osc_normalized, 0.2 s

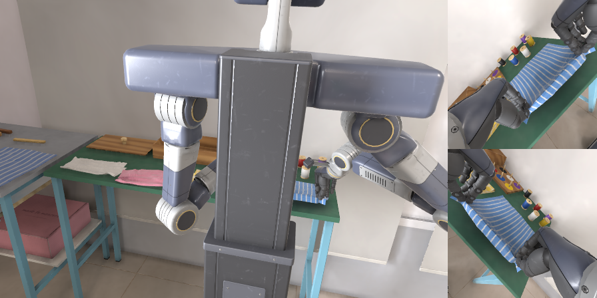R 390 -175 50, 3 0 -100, 97 26 3, 0, tips 14 36 123, 20 46 124, 4 45 125, -13 47 122, -28 49 109. L 392 12 50, 3 0 -100, -96 26 -3, 0, tips 15 -35 123, 22 -46 124, 5 -45 124, -13 -47 122, -27 -48 110. Base. Camera -630 -47 631, 90 19 -40, 22 -97 4

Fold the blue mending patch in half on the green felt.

[-0.002, 0.004, 0.061, 0.000, 0.000, 0.000, 1.00, 0.000, 0.000, 0.000, 0.000, 0.000, 0.000, 0.000, 0.000, 0.000, 0.000, 0.000, 0.000, 0.000, 0.000, 0.000, -0.002, 0.000, 0.062, 0.000, 0.000, 0.000, 1.00, 0.000, 0.000, 0.000, 0.000, 0.000, 0.000, 0.000, 0.000, 0.000, 0.000, 0.000, 0.000, 0.000, 0.000, 0.000, 0.000, 0.000, 0.000]
